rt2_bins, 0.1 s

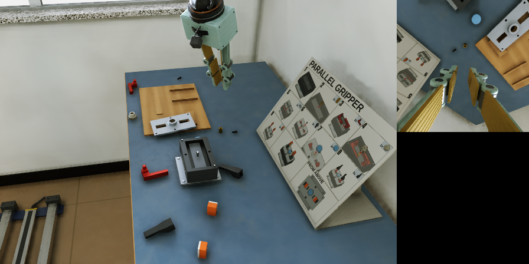R 885 380 211, 26 22 -94, -64 77 0, 26. Camera 628 -513 710, 16 78 -60, 98 -20 1

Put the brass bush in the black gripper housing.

0 128 129 120 128 128 128 217
